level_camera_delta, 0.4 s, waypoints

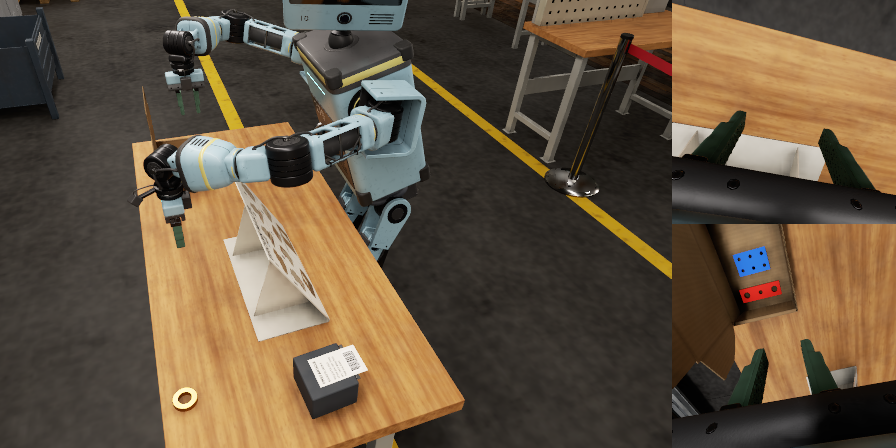R -446 718 1492, 4 100 -9, 94 -1 33, 38. L -382 829 1007, 0 100 0, -34 0 94, 82. Base. Camera 1810, 2 62 79, 100 -3 0

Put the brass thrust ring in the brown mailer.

R500500501 L500500501 B495567501
